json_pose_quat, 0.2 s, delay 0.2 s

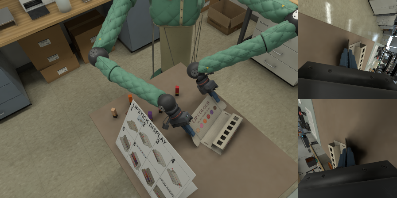R 916 153 899, 37 63 -68, -17 -67 -72, 2. L 697 281 901, 38 63 -68, 50 48 72, 2. Base. Camera 1461 97 1931, -58 -15 -80, -14 99 -8
{"right": {"position": [0.916, 0.153, 0.899], "rotation": [0.375, -0.903, 0.156, -0.143], "gripper": 0.002}, "left": {"position": [0.697, 0.281, 0.901], "rotation": [0.070, 0.326, 0.856, 0.394], "gripper": 0.002}, "base": [0.000, 0.000, 0.000]}

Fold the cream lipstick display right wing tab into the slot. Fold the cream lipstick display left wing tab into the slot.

{"right": {"position": [0.917, 0.158, 0.901], "rotation": [0.329, -0.925, 0.014, -0.188], "gripper": 0.000}, "left": {"position": [0.702, 0.284, 0.904], "rotation": [0.007, 0.459, 0.803, 0.380], "gripper": 0.000}}
